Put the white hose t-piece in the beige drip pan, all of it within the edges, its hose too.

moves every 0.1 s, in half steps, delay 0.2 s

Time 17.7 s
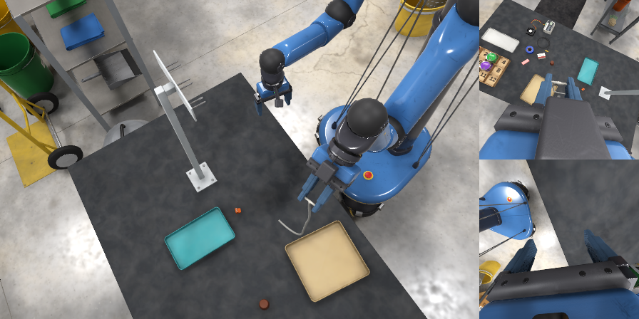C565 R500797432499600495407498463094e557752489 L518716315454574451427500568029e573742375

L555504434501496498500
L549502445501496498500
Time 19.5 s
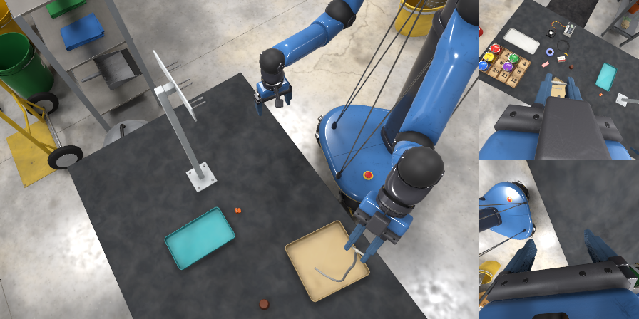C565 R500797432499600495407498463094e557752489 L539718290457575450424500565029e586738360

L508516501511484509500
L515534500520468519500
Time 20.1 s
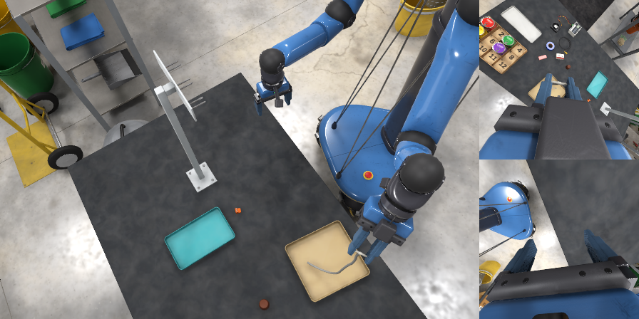C565 R500797432499600495407498463094e557752489 L542725290458577452412479542029e589742363

L521556511528450527500
L521558517526452526500
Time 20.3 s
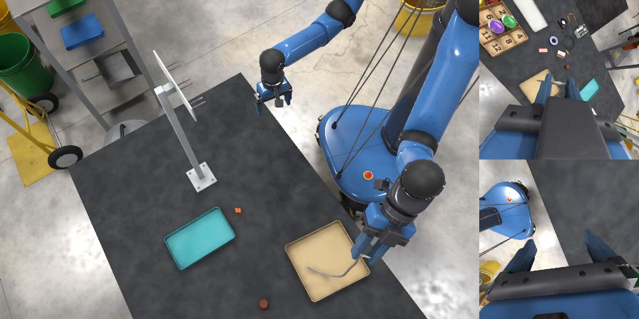C565 R500797432499600495407498463094e557752489 L545732290459578452409465521029e592745365

L516560524526452526500
L514560530526452526500
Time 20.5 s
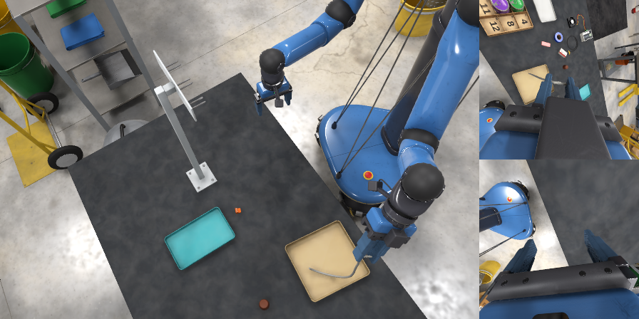C565 R500797432499600495407498463094e557752489 L547738292460579453411455500029e594748369

L507562535524454525500
L502564538524454525500
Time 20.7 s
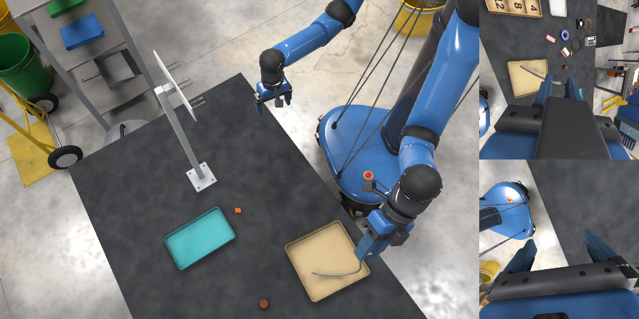C565 R500797432499600495407498463094e557752489 L549745295461580454418447479029e597752373

L498564536525454523500
L494564534523456523500
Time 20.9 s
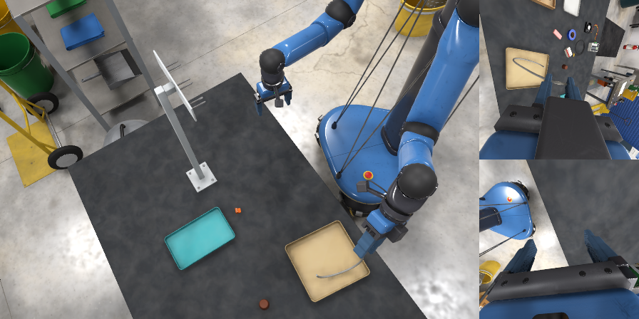C565 R500797432499600495407498463094e557752489 L550752299461580455428443460029e599755379

L488566530523456523500
L481568525521456522500
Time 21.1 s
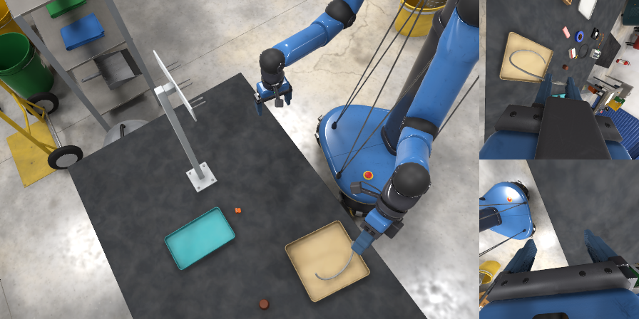C565 R500797432499600495407498463094e557752489 L549759302462581455442442443029e601758385

L477570519521458522500
L477570514521458522500
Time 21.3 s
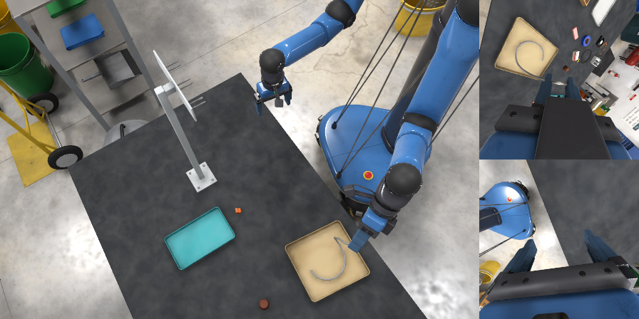C565 R500797432499600495407498463094e557752489 L548767305463582456458443429029e602761390

L476570510519458521500
L476572505518460520500
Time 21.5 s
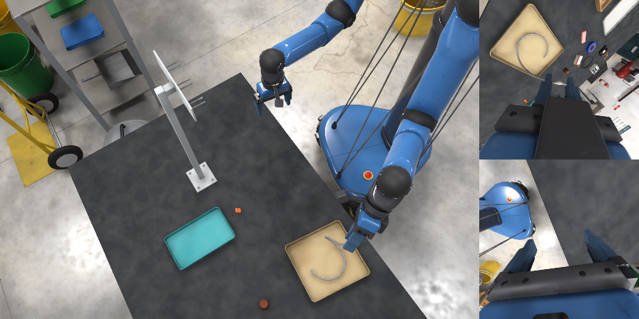C565 R500797432499600495407498463094e557752489 L545775307463582457475446419029e603762393

L481574503518462520500
L487574501518462520500
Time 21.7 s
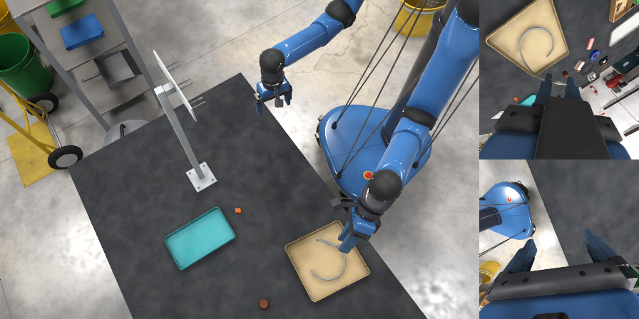C565 R500797432499600495407498463094e557752489 L542783308464583457492451413029e604763396

L492574499518462520500
L496576498516462520500
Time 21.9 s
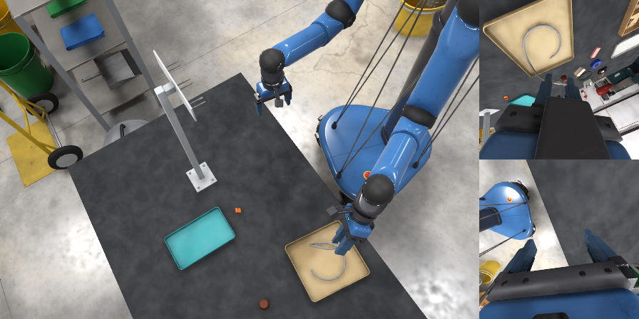C565 R500797432499600495407498463094e557752489 L540791308463583457509457410029e604763398

L500578500516464518500
L500576500516466518500
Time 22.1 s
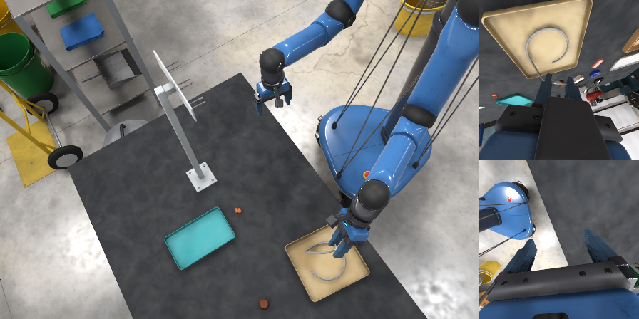C565 R500797432499600495407498463094e557752489 L539800308463583458525465410029e605763398

L500568500513470516500
L499558502510476513500
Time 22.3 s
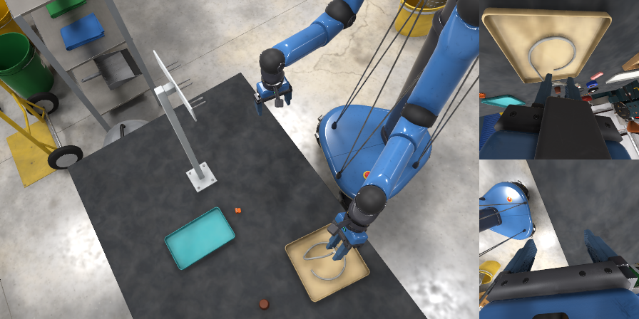C565 R500797432499600495407498463094e557752489 L539808308464583458539473412029e605764399

L498542504508482508500
L498526504504488506500
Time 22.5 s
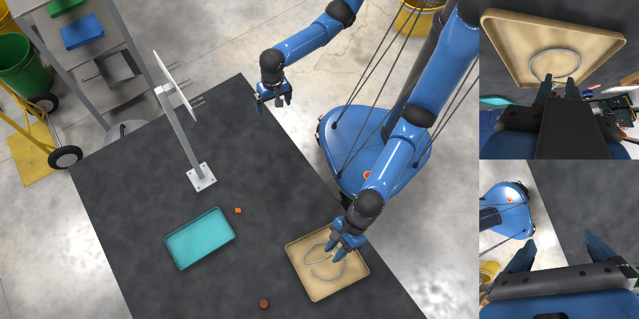C565 R500797432499600495407498463094e557752489 L539816308463583458550479416029e605764399

L499512502
hold
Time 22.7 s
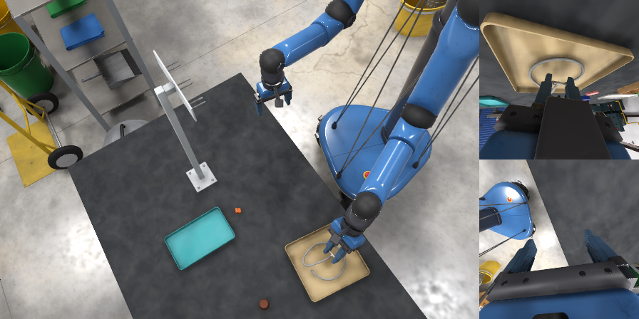C565 R500797432499600495407498463094e557752489 L539820308464583458556483419029e605764399

hold
hold
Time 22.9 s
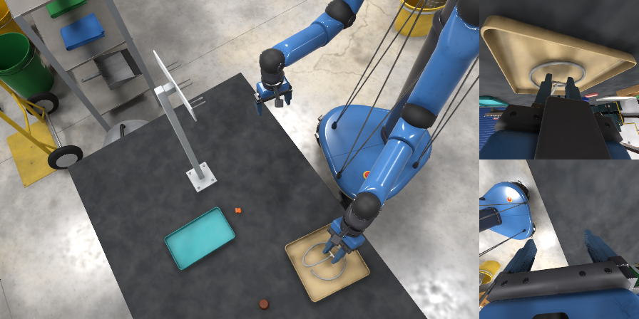C565 R500797432499600495407498463094e557752489 L539821308463583457557484419029e605764399

hold
L500498500500500500519
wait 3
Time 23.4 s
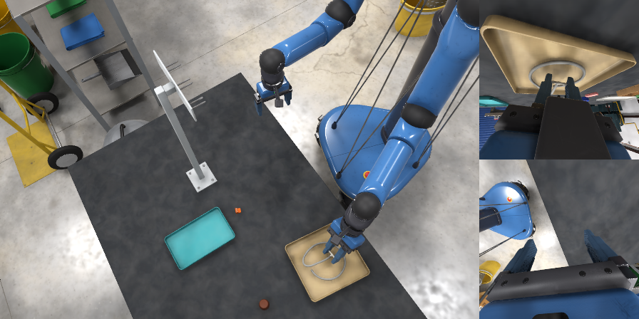C565 R500797432499600495407498463094e557752489 L539821308463583457557484419029e605764399

hold
hold
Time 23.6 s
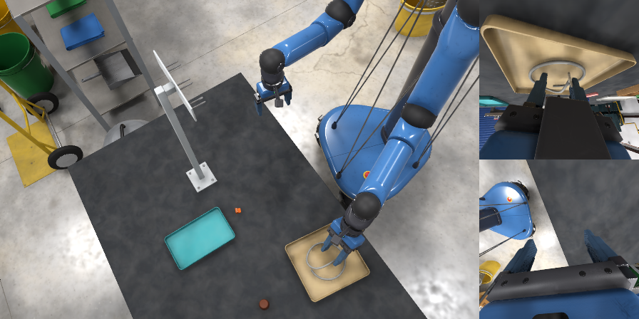C565 R500797432499600495407498463094e557752489 L539821308463583457557484419048e605764399

hold
hold
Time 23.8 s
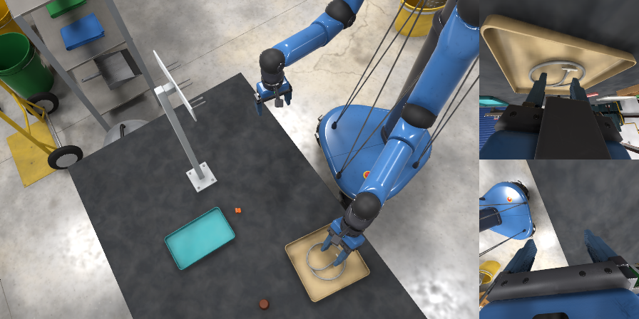C565 R500797432499600495407498463094e557752489 L539821308463583457557484419048e605764399

hold
hold
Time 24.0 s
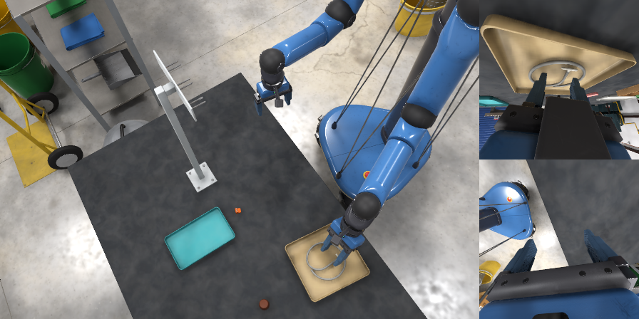C565 R500797432499600495407498463094e557752489 L539821308463583457557484419048e605764399

L501492503
L503480503
